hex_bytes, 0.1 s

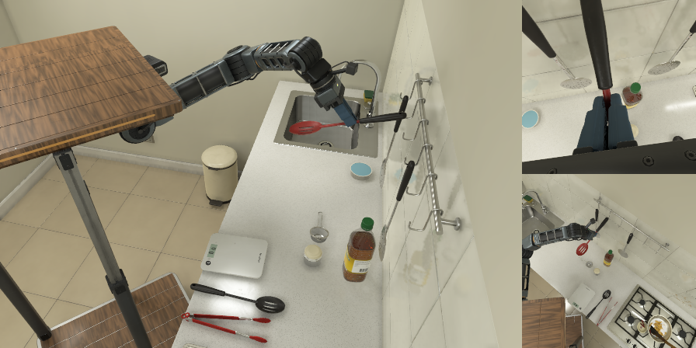R 254 615 918, 61 76 -22, -25 -7 -96, 8. Camera 1179, 0 67 75, 100 -1 0

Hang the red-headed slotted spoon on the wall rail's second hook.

7C57EF8858078ED81EFFF
